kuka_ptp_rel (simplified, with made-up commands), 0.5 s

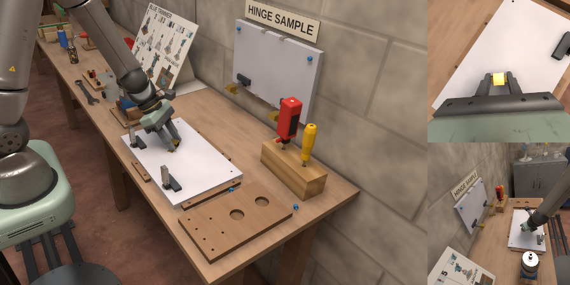R joints -14 20 -6 136 -71 25 127, 454 -39 36, 31 -39 -87, -80 -61 -1, 35. Torso joints 450. Camera 90 -778 624, 46 67 -58, 83 -56 1

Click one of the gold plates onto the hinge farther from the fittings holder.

PTP_REL {A1 0.33, A2 -0.08, A3 0.22, A4 -0.10, A5 0.78, A6 -0.12, A7 -0.90}
GRIP(0.3)
